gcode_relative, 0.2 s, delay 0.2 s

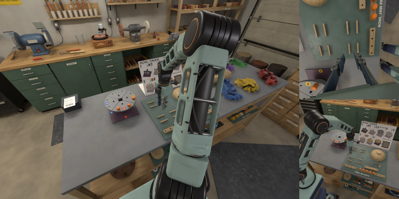R 471 -216 135, 1 0 -100, -98 -20 -1, 34. Base. Camera -5 99 716, 66 -31 -68, -43 -90 0

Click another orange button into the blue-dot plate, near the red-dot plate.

G91 G1 X-20.9 Y-50.4 Z-9.5 A0.0 B0.1 C-1.7 S34.1
